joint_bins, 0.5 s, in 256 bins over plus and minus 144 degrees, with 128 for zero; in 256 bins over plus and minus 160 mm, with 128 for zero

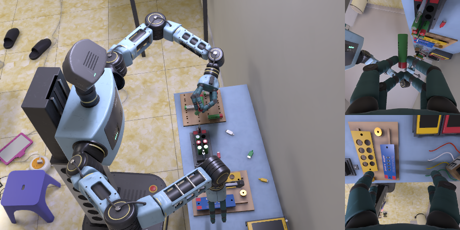R joints 116 49 -113 94 -73 86 -60, 502 -247 154, 0 0 -100, 19 -98 0, 112, tips 19 -66 131, 19 66 131, -19 66 131, -19 -66 131. L joints 93 65 -100 99 -19 68 24, 430 128 193, -22 -91 -35, 92 -8 -38, 12, tips 19 14 130, 19 -14 130, -19 -2 128, -19 9 129. Torso joints 619. Base. Camera 531 -813 1411, -14 59 -80, 99 11 -9

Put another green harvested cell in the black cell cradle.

128 128 128 128 128 128 128 255 128 128 128 128 128 128 128 128 128 128 128 128 115 114 131 111 131 143 101 0 128 128 128 128 128 128 128 128 128 128 128 128 128 128 128 128
